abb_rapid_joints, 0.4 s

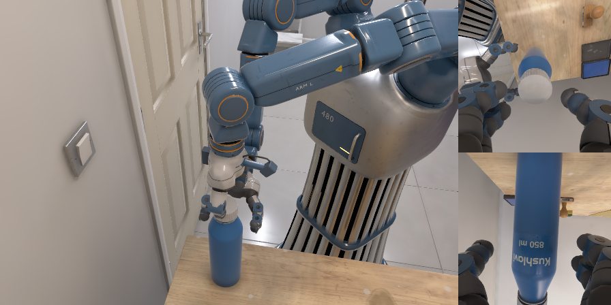R joints -11 81 -9 88 -34 -49 -91, 613 83 151, 69 62 -37, -67 74 0, 95, tips 0 -60 116, 15 58 117, -16 58 118. L joints 3 69 24 44 -44 76 -122, 650 124 291, 0 0 -100, 79 61 0, 60, tips 0 42 115, 15 -40 117, -15 -41 117. Torso joints 423. Camera 923 526 811, -43 -62 -65, -82 57 0
T_ROB_R: MoveAbsJ [-11.0,80.5,-8.8,87.8,-33.5,-49.4,-91.4], vmax, fine, tool0;
T_ROB_R: g_MoveTo 95.0;
T_ROB_R: Set_thumb [0.0,-59.7,115.9];
T_ROB_R: Set_index [15.5,57.9,117.4];
T_ROB_R: Set_middle [-15.7,58.0,117.6];
T_ROB_L: MoveAbsJ [2.9,69.4,23.8,43.8,-43.6,75.9,-122.2], vmax, fine, tool0;
T_ROB_L: g_MoveTo 60.2;
T_ROB_L: Set_thumb [0.0,42.2,115.4];
T_ROB_L: Set_index [14.9,-40.3,117.1];
T_ROB_L: Set_middle [-15.4,-40.8,116.7];
Set_torso [423.3];

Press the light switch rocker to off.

T_ROB_R: MoveAbsJ [-9.1,73.8,-7.4,103.3,-22.2,-62.0,-95.6], vmax, fine, tool0;
T_ROB_R: g_MoveTo 97.4;
T_ROB_R: Set_thumb [0.0,-60.6,115.5];
T_ROB_R: Set_index [15.5,59.1,117.2];
T_ROB_R: Set_middle [-15.7,58.6,117.4];
T_ROB_L: MoveAbsJ [0.8,66.9,24.2,39.9,-42.3,81.9,-123.8], vmax, fine, tool0;
T_ROB_L: g_MoveTo 61.4;
T_ROB_L: Set_thumb [0.0,42.8,115.4];
T_ROB_L: Set_index [15.1,-41.1,117.1];
T_ROB_L: Set_middle [-15.3,-41.6,116.7];
